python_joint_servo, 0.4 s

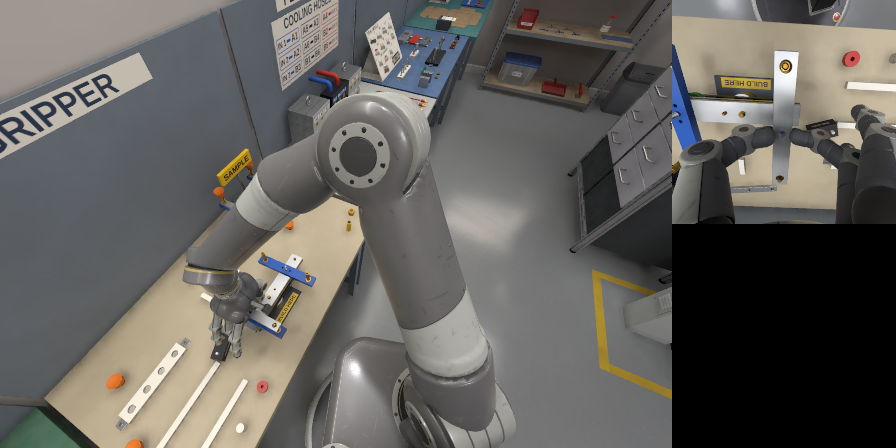R joints -35 36 43 118 -51 48 -72, 209 442 990, 0 -1 -100, -96 29 0, 16, tips 0 -23 158, 30 96 176, 0 17 161, -30 95 176. Torso joints 865. Base. Camera 13 169 1725, 59 10 -80, 17 -99 0
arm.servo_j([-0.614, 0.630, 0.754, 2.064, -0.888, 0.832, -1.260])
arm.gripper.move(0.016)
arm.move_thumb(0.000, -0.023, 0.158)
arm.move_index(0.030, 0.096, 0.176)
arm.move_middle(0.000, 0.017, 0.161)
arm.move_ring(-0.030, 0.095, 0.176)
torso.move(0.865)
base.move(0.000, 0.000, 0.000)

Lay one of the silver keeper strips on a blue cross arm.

arm.servo_j([-0.640, 0.663, 0.720, 2.068, -0.916, 0.790, -1.217])
arm.gripper.move(0.001)
arm.move_thumb(0.000, -0.006, 0.149)
arm.move_middle(0.000, -0.009, 0.145)
